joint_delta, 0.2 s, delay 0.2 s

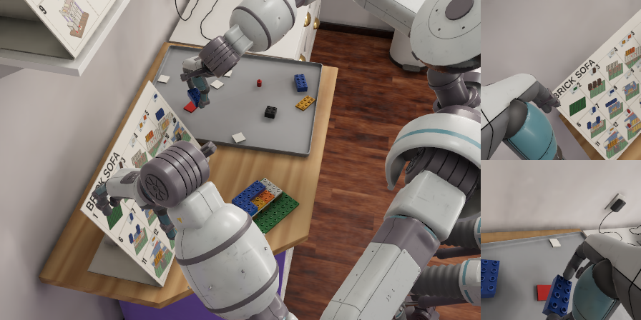R joints 137 17 -106 94 64 -91 114, 821 37 75, 3 0 -100, 81 -58 2, 38, tips 22 17 149, 24 94 139, 9 56 78. L joints 53 75 27 108 79 -100 11, 579 605 303, 0 0 -100, -100 0 0, 119, tips 21 14 152, 30 -130 154, 6 -130 154. Torso joints 291. Base. Camera 107 1064 1183, 32 -58 -75, -87 -49 1

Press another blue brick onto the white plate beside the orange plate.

R530501515640526446579485t500507500i501494498m500500500 L508510497497508501502500 T492 B500500500
